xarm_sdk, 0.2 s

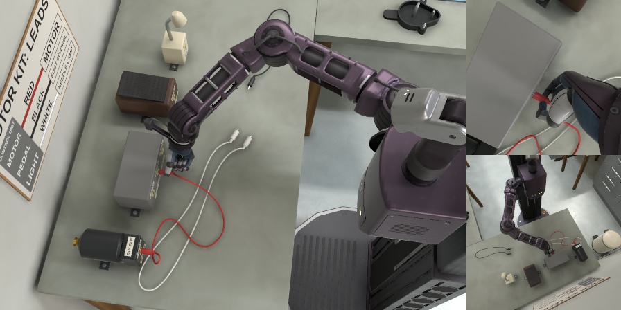R 581 -50 860, 23 80 -56, -2 -57 -82, 0, tips 13 31 89, 15 50 90, 5 38 53, -8 36 47, -18 35 43. Base. Camera 312 412 2079, 8 -41 -91, -99 -15 -3
arm.set_servo_cartesian([580.9, -50.3, 859.6, -124.3, -6.7, -11.9])
arm.set_gripper_position(3)
arm.move_thumb(13.1, 31.1, 89.2)
arm.move_index(15.3, 49.8, 90.5)
arm.move_middle(5.3, 38.1, 52.7)
arm.move_ring(-8.5, 36.1, 47.4)
arm.move_little(-18.3, 35.1, 42.8)
base.move(0.0, 0.0, 0.0)

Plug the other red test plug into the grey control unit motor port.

arm.set_servo_cartesian([590.3, -49.9, 861.6, -124.2, -7.1, -11.9])
arm.set_gripper_position(0)
arm.move_thumb(17.4, 48.0, 79.2)
arm.move_index(19.3, 32.7, 79.5)
arm.move_middle(5.3, 37.6, 53.3)
arm.move_ring(-8.6, 36.0, 47.2)
arm.move_little(-18.0, 35.1, 42.7)
base.move(0.1, 0.1, 0.0)
